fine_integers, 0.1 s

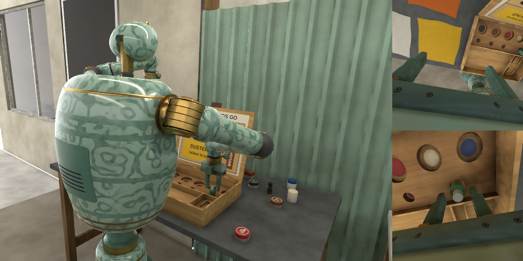R 432 -116 67, 1 0 -100, 1 -100 0, 46. L 449 308 419, 0 0 -100, 0 -100 0, 110. Base. Camera -514 -686 599, 79 56 -23, 59 -81 4
43207,-11582,6668,-31410,-102,-128,4591,44947,30768,41889,31410,10,-6,11000,0,0,0

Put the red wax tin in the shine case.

43147,-11770,9423,-31417,-93,-97,4591,44941,30773,41893,31411,5,5,11000,22,2,1
